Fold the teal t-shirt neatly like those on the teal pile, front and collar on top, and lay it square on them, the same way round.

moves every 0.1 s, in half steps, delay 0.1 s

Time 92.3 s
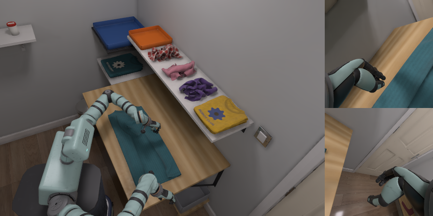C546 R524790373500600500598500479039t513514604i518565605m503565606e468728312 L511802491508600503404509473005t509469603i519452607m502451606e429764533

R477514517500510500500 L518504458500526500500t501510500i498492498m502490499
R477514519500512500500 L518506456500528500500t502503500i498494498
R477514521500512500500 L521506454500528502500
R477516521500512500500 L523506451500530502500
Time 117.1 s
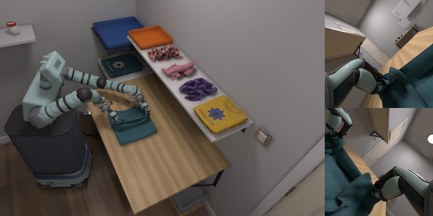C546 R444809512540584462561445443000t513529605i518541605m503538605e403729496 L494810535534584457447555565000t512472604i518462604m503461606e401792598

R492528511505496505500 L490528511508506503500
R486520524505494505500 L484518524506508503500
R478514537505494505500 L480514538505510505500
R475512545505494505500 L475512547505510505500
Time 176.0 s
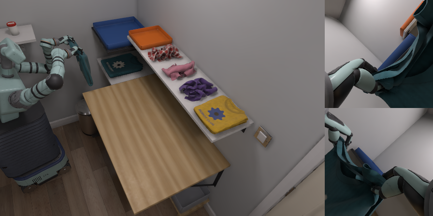C546 R366740617531582549544442569000t519535603i517550605m503546604e360715506 L341744661554570547447572454001t507469603i519457606m505453606e284798645

hold
hold
hold
hold
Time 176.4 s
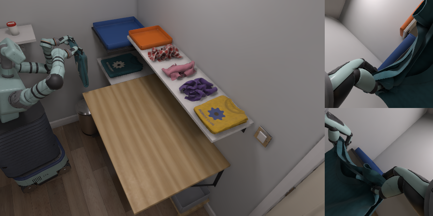C546 R366740617531582549544442569000t519535603i517550605m503546604e360715506 L341745661554570547447571454001t507469603i519457606m505453606e284798645

hold
hold
hold
hold
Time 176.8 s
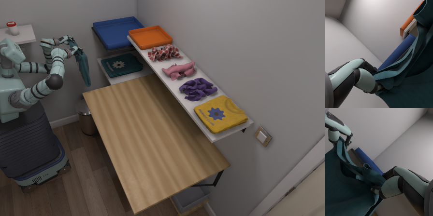C546 R366740617531582549544442569000t519535603i517550605m503546604e360715506 L341745661554570547447571454001t507469603i519457606m505453606e284798645

hold
hold
hold
hold
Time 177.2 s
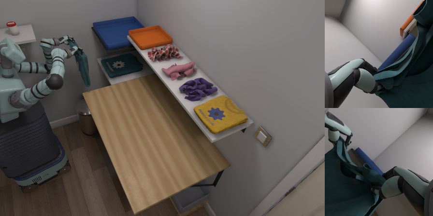C546 R366740617531582549544442569000t519535603i517550605m503546604e360715506 L341745661554570547447571454001t507469603i519457606m505453606e284798645

hold
hold
hold
hold
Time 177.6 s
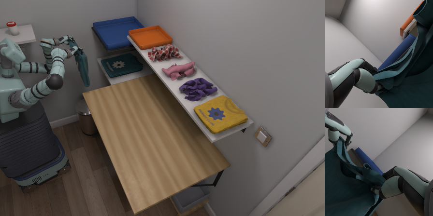C546 R366740617531582549544442569000t519535603i517550605m503546604e360715506 L341745661554570547447571454001t507469603i519457606m505453606e284798645

hold
hold
hold
R497496504 L495496503
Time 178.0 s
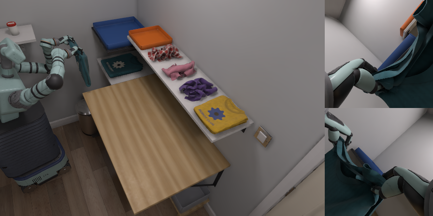C546 R366740617531582549544442569000t519535603i517550605m503546604e360715506 L341745661554570547447571454001t507469603i519457606m505453606e284798645

R497498508 L495498507
R494500515500498500500 L496500516500500498500
R493502523 L495500521
R494508527 L492508527502500498500
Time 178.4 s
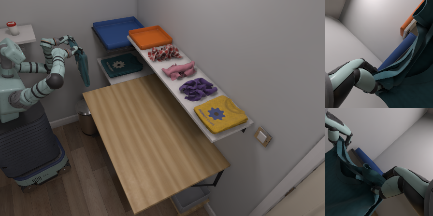C546 R366740619531582549544442569000t519535603i517550605m503546604e360715508 L341745662554570547448572454001t507469603i519457606m505453606e282799646

R493514531 L491516531
R491522535502498498500 L491522535
R491530537 L491528537
R493534537 L493534535500500498500
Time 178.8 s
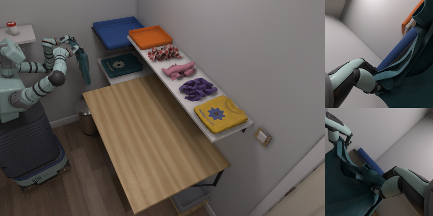C546 R365745627531581549543442569000t519535603i517550605m503546604e362717518 L340750671554569548448572455001t507469603i519457606m505453606e274803652

R493538535 L493536535
R493540533500498500500 L491536533i497521489e450524521
R494538529 L492536529502500498500
R495536523 L495536523
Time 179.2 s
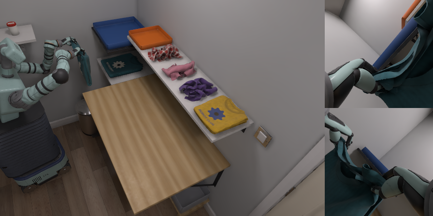C546 R364753634530581549542442570000t519535603i517550605m503546604e362720525 L339757678555568548449573455001t507469603i519457606m505453606e266808655

R495534518502498498500 L495532518
R497530510 L497528510500500498500
R497526504 L497524504
R498516500 L498516500
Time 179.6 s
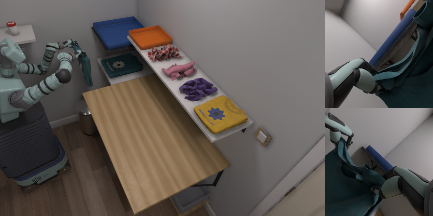C546 R363762639530581550541441570000t519535603i517550605m503546604e364724531 L338766682555567549449574455001t507469603i518457606m505453606e259812656

R498508498 L498508498
R499502496 L498502498502498500500
R499498496500498500500
hold
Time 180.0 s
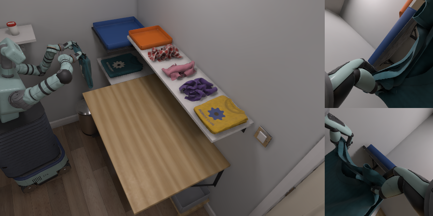C546 R363765639530581550541441570000t519535603i517550605m503546604e364726532 L338769683555567549450574456001t507469603i518457606m505453606e256814655

hold
hold
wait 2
Le510508485
L498494498500500498500e527518464
